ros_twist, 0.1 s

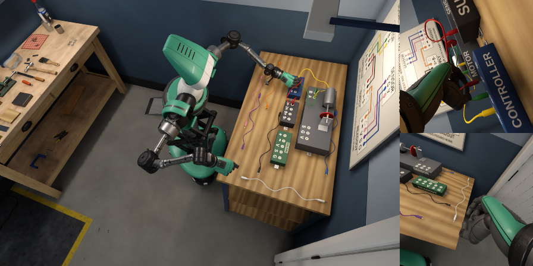R 415 -395 231, 0 35 -94, 100 -8 -3, 9, tips 18 30 106, 18 64 108, 7 43 74, -10 40 66, -22 39 59. L 674 345 89, 82 48 -31, -52 85 -6, 0, tips 17 -37 107, 19 -54 108, 7 -45 62, -10 -43 56, -22 -42 51. Base. Camera 558 -827 1347, -26 43 -86, 93 34 -11

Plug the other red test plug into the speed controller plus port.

right_twist: {linear: {x: 0.000, y: 0.000, z: 0.000}, angular: {x: 0.00, y: 0.00, z: 0.00}}
right_gripper: {position: 0.009}
right_thumb: {thumb_x: 0.000, thumb_y: 0.000, thumb_z: 0.000}
right_index: {index_x: 0.000, index_y: 0.000, index_z: 0.000}
right_middle: {middle_x: 0.000, middle_y: 0.000, middle_z: 0.000}
right_ring: {ring_x: 0.000, ring_y: 0.000, ring_z: 0.000}
right_little: {little_x: 0.000, little_y: 0.000, little_z: 0.000}
left_twist: {linear: {x: -0.012, y: -0.006, z: -0.020}, angular: {x: -0.02, y: 0.06, z: 0.00}}
left_gripper: {position: 0.000}
left_thumb: {thumb_x: 0.003, thumb_y: -0.014, thumb_z: -0.009}
left_index: {index_x: 0.000, index_y: 0.017, index_z: -0.015}
left_middle: {middle_x: 0.000, middle_y: 0.000, middle_z: 0.000}
left_ring: {ring_x: 0.000, ring_y: 0.000, ring_z: 0.000}
left_little: {little_x: 0.000, little_y: 0.000, little_z: 0.000}
cmd_vel: {linear: {x: 0.000, y: 0.000}, angular: {z: 0.00}}
